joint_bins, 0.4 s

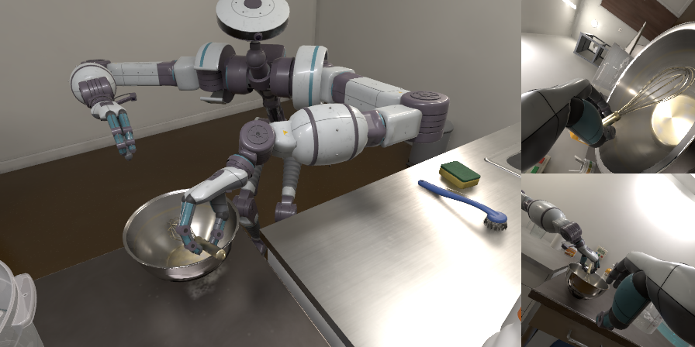R joints 118 84 -73 128 98 -23 -3, 668 -226 154, 44 44 -78, 55 56 63, 69, tips 21 13 153, 30 103 155, 6 103 154. L joints -47 134 87 108 38 -49 39, 888 91 91, 57 11 -81, -68 61 -40, 20, tips 22 -40 152, 30 -79 154, 6 -81 153. Torso joints 290. Camera 1346 365 616, -79 -25 -56, -27 96 -4

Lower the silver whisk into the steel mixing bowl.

139 129 117 128 129 129 128 150 128 128 128 128 128 128 128 128 128 136 127 132 132 140 122 124 90 127 139 129 128 119 129 128 120 129 127
